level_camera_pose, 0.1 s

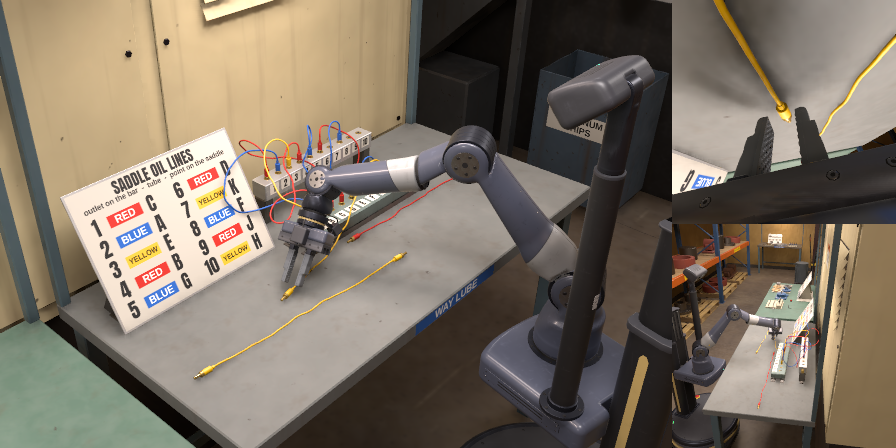R -97 1045 1402, -31 76 -56, 87 0 -48, 24. Base. Camera 1937, 0 54 84, 100 0 0
R476761600469576444587500452024 B500500500

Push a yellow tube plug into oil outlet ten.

R474764598469577444587499451024
